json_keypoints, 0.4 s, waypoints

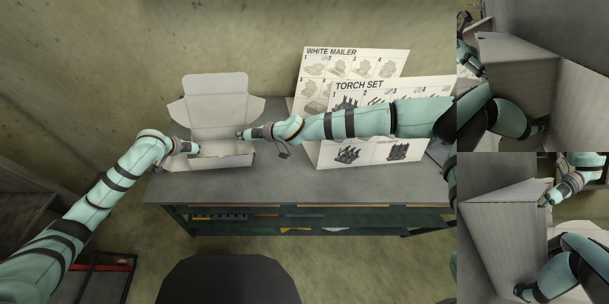R 570 -70 54, 65 13 -75, -6 99 12, 30, tips 12 18 105, 17 63 105, 4 58 105. L 540 142 18, 64 13 -76, -9 99 9, 0, tips 12 -34 104, 18 -43 104, 5 -43 105. Base. Head 0 43. Camera 148 -1 487, 63 0 -78, 0 -100 0
{"right": {"points": [492.5, -85.2, 144.3, 571.7, -94.6, 51.2, 568.6, -44.9, 57.1], "thumb": [12.4, 18.0, 104.8], "index": [16.7, 63.5, 105.3], "middle": [3.5, 58.1, 105.3]}, "left": {"points": [462.8, 126.5, 108.4, 538.8, 151.7, 18.5, 540.6, 131.9, 16.7], "thumb": [11.7, -33.7, 104.4], "index": [17.8, -43.3, 104.2], "middle": [4.6, -42.8, 104.9]}, "base": [0.0, 0.0, 0.000], "head": [0.000, 0.750]}

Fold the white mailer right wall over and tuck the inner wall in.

{"right": {"points": [488.3, -78.6, 126.4, 571.1, -83.3, 39.1, 569.9, -63.3, 39.2], "thumb": [16.5, 54.7, 88.9], "index": [17.3, 38.1, 97.1], "middle": [3.5, 46.5, 100.0]}, "left": {"points": [462.4, 125.8, 101.8, 540.0, 150.8, 13.1, 541.7, 131.0, 11.3], "thumb": [17.2, -68.9, 82.7], "index": [15.6, -23.7, 92.7], "middle": [4.1, -32.3, 98.5]}}
